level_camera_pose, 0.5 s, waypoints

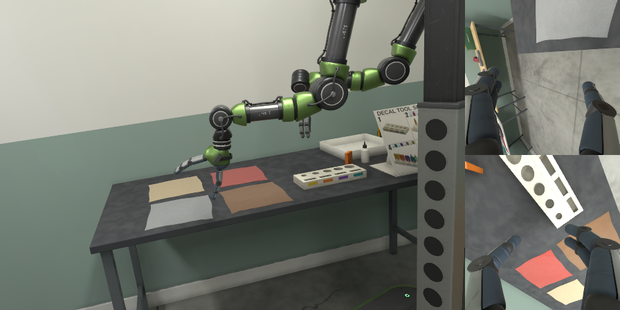R 289 317 1495, 0 100 0, -36 0 -93, 70, tips 0 -44 145, 12 43 147, -12 43 147. L -165 359 1098, -71 70 0, 70 71 1, 126, tips 0 75 145, 12 -74 147, -12 -74 147. Base. Camera 1331, -3 25 97, 99 12 0
R572579624500600500464500407070t500500500i500500500m500500500 L459590525429570500570571501126t500500500i500500500m500500500 B500500500

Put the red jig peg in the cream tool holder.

Ri500501500m500501500 B530410527
